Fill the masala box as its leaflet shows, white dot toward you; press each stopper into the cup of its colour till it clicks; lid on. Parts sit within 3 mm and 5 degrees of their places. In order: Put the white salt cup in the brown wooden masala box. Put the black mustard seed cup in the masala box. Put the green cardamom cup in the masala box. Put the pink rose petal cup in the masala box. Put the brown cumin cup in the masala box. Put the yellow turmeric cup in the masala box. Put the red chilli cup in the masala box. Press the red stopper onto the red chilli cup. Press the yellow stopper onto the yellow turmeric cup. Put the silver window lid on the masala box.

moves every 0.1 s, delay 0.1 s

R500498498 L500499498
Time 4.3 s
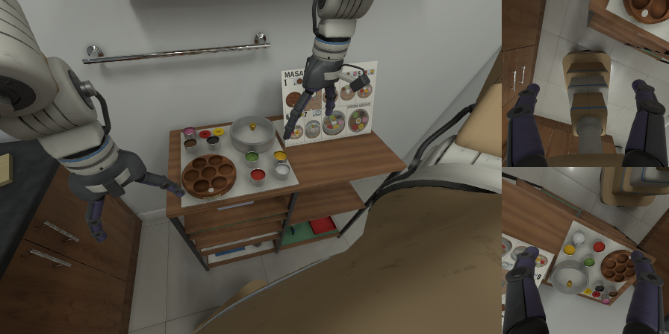C550 R535572347500600500422500438126t500426646i500574647e582486319 L449584293500600500578500562126t500575646i500426647e423501246 E462549

hold
R500496498
R500493498e497493500 Le500499502
R500490499e497489500 Le499497503
R499488499e497487501 L500500498e499496504
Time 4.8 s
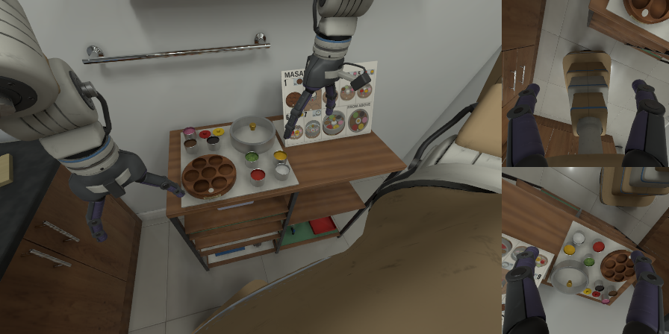C550 R535571347500600500422500438126t500426646i500574647e582485318 L449586293500600500578500562126t500575646i500426647e422502247 E462549

R500487498e498486501 Le499496504
R500484498e498485500 Le499495504
R500482498e498483500 Le499494504
R500481498e498481501 Le499494505
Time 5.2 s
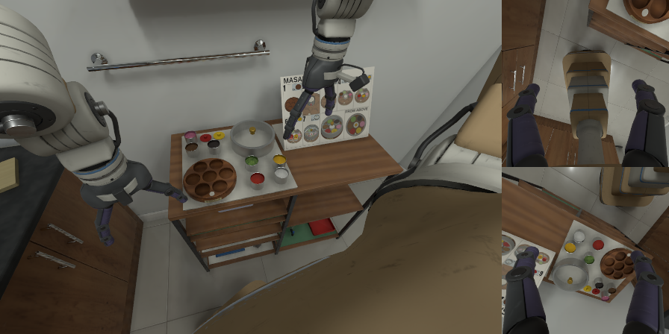C550 R535571347500600500422500438126t500426646i500574647e581484318 L449592293500600500578500562126t500575646i500426647e421505249 E462549

R500479498e498479501 Le499493505
R500479498e497479501 Le500493505
R500478498e497479500 Le500493505
R500477499e497479500 Le500494505
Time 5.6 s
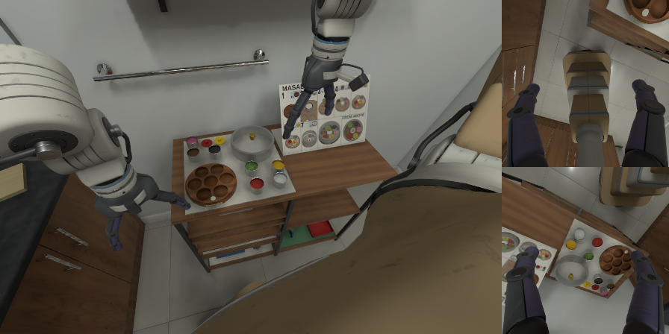C550 R535572348500600500422500438126t500426646i500574647e581483318 L449601294500600499578500562126t500575646i500426647e421511251 E462549

R500476499e497479500 Le500494505
R499477498e497479500 Le500493504
R499478498e498480500 Le501493504
R500479498e498480501 L499499498e501494504
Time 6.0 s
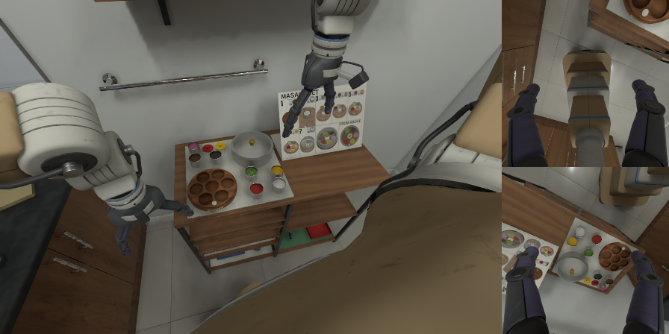C550 R535571348500600500422500438126t500426646i500574647e580483317 L449610294500600499578500562126t500575646i500426647e420516253 E462549

R500480498e498480502 Le501494504
R500482498e498481503 Le502494504
R500484498e498483502 L500498498e502495503
R500486498e498486501 Le502496502
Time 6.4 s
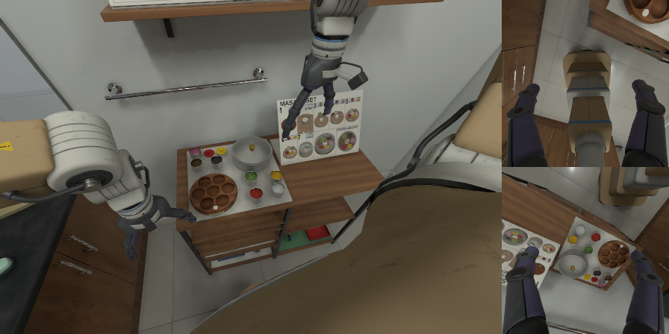C550 R535572348500600500422500438126t500426646i500574647e580483318 L449619294500600499578500562126t500575646i500426647e421522255 E462549

R500488498e498490501 Le502497502
R500489498e498492501 Le502497501
R500492498e498494501
hold
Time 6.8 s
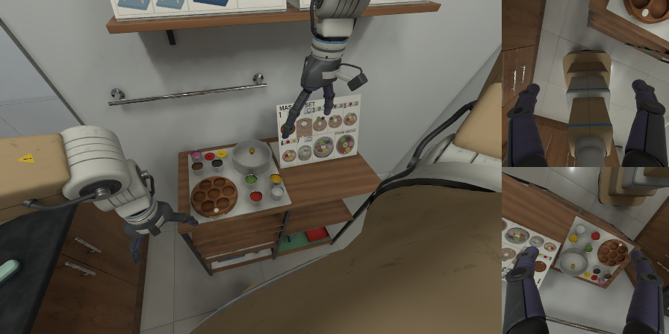C550 R535572348500600500422500438126t500426646i500574647e580484318 L449623294500600500578500562126t500575646i500426647e421525255 E462549

hold
hold
hold
L502498499501498499500
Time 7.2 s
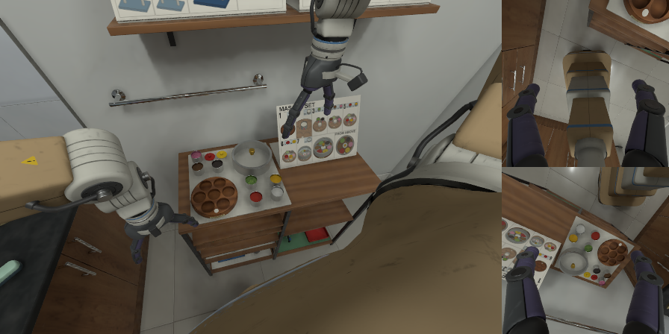C550 R535572348500600500422500438126t500426646i500574647e580484317 L449623294500600500578500562126t500575646i500426647e421526255 E462549

L505499499501494498500
L508501499501489496500
L512502499501484494500
R499498498 L516502500500480492500
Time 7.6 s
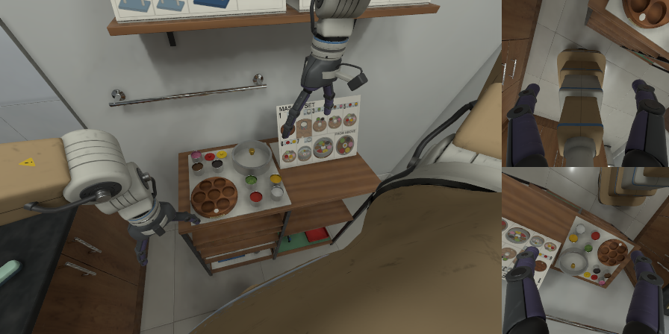C550 R535572348500600500422500438126t500426646i500574647e580484317 L452624294506600501568495574126t500575646i500426647e419528255 E462549

L518502501500475490500
L519501502499470489500
L519501503498467488500
L519500504497462486500
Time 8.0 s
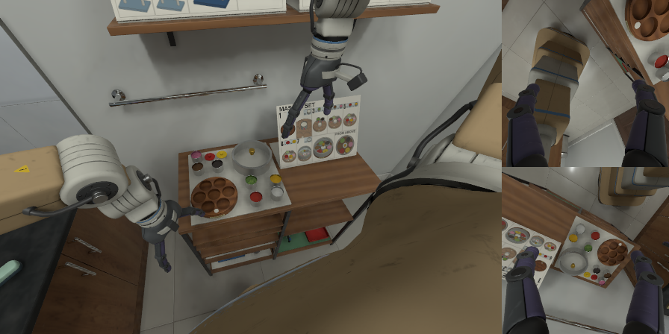C550 R535572348500600500422500438126t500426646i500574647e580484317 L461625296520598506528489595126t500575646i500426647e415536254 E462549

L517499505495459485500e487528494
L514498507492455484500e488530492
L510498508490452482500e487530490
L506498509488450481500e486531486
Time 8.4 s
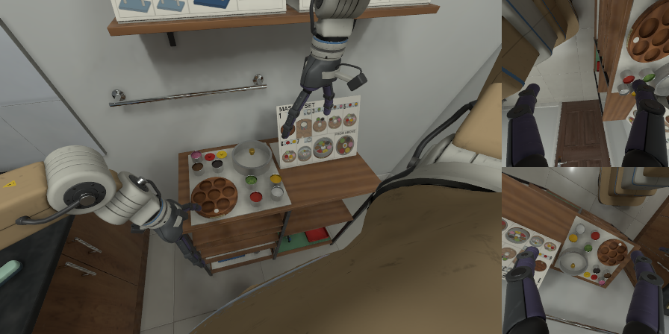C550 R535572348500600500422500438126t500426646i500574647e580484317 L468625300537592514460501592126t500575646i500426647e409548250 E462549

L501499510485446480500e488534484
L495501509483446479500
L488503509481444478500
L482505508479444478500
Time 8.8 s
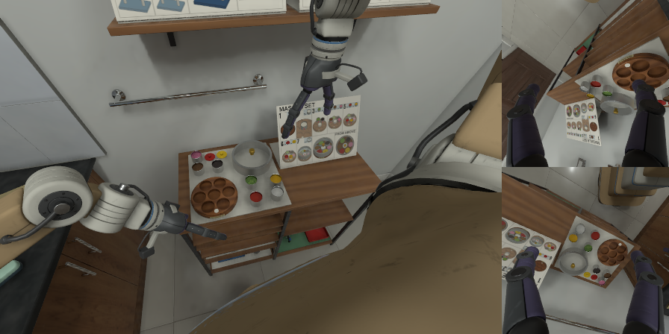C550 R535572348500600500422500438126t500426646i500574647e580484318 L466626306547584528413539529126t500575646i500426647e403562242 E462549

L477508505478444477500
L472511502477444477500
L467514499477446478500e495529474
L464517496478447479500e497528473
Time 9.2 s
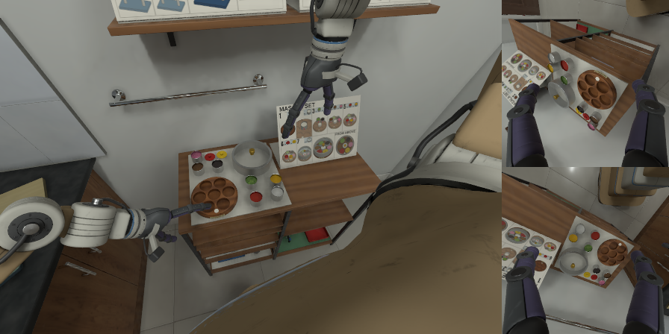C550 R535572348500600500422500438126t500426646i500574647e580484318 L454630308547579540444561444126t500575646i500426647e400575231 E462549

L462520492478447479500e497525471
L461521488479449480500e498521472
L461521484481453482500
L463521481483456484500
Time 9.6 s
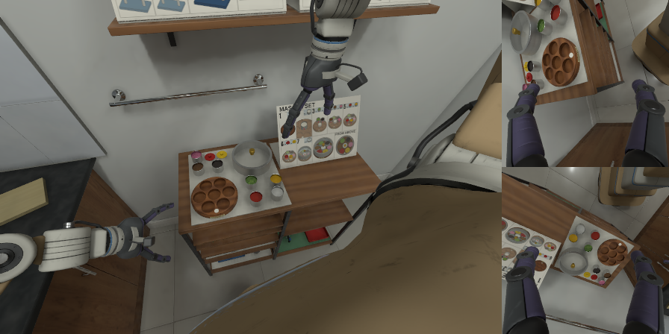C550 R535572348500600500422500438126t500426646i500574647e580484318 L437640304537580547520542412126t500575646i500426647e399584218 E462549

L465520480484459485500
L467519479486462487500
L471517480488468489500
L475515481490472491500
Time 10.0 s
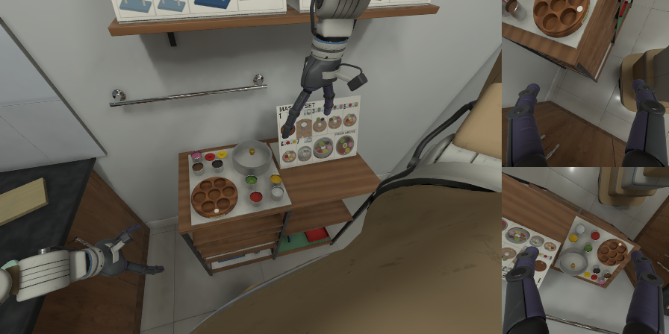C550 R535572348500600500422500438126t500426646i500574647e580484318 L422649295528584547572514432126t500575646i500426647e399589208 E462549

L479512482492476493500
L484509485494482495500
L488506489496487496500
L493503493497492498500
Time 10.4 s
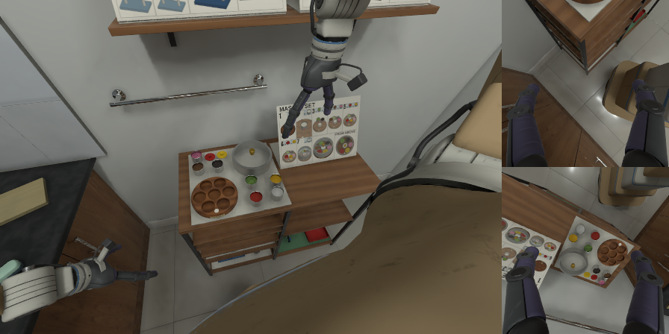C550 R535572348500600500422500438126t500426646i500574647e580484318 L414654289522586546590501456126t500575646i500426647e399591203 E462549

hold
hold
hold
hold
hold
